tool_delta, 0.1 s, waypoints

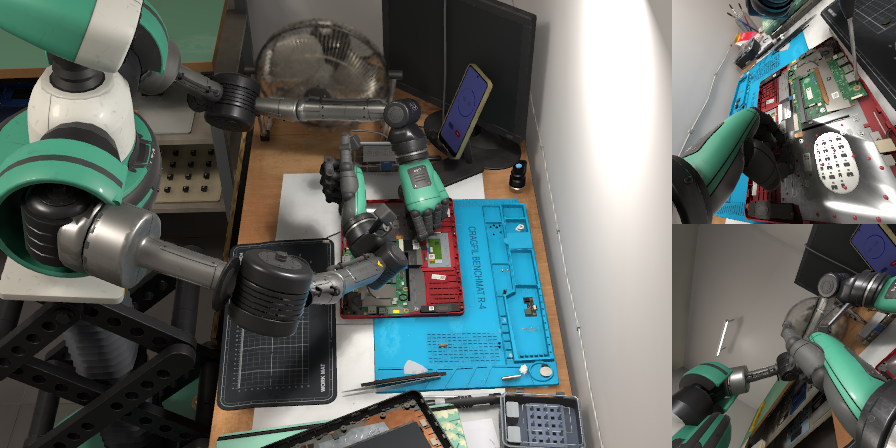R -110 1029 1261, -87 -29 40, 44 -10 89, 0, tips 54 100 77, 23 46 56, 5 44 53, -12 42 47, -29 41 45. L 75 1237 1296, 1 100 -1, -29 2 96, 1, tips 18 -35 107, 18 -59 108, 6 -43 74, -10 -40 66, -22 -39 60. Base. Camera 1246, -4 68 73, 100 6 0

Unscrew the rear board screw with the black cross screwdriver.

R500508498480498493500t501500500i500503500m500503500r500502499l500502501 L501500506498500500501t500500499i499497502m500500500r500500500l500500500 B500500500
